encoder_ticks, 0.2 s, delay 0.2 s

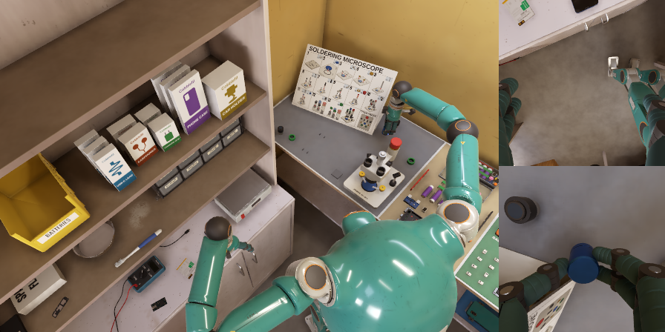R joints 88 62 -87 56 -76 77 36, 580 -413 69, 0 1 -100, -90 44 0, 23, tips 0 -21 145, 12 19 146, -12 20 146. L joints 116 131 -97 138 -73 93 -61, 223 421 205, 0 0 -100, 0 -100 0, 126, tips 0 75 145, 12 -74 147, -12 -74 147. Torso joints 478. Base. Camera -198 390 1350, 54 -11 -84, -33 -94 -9
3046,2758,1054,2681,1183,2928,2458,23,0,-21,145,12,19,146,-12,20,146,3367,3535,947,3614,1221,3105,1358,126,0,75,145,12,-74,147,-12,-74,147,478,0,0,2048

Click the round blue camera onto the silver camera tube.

3148,2863,1076,2883,1187,3023,2588,8,0,0,137,12,3,141,-12,3,141,3366,3534,946,3613,1220,3104,1357,126,0,75,145,12,-74,147,-12,-74,147,479,0,0,2048
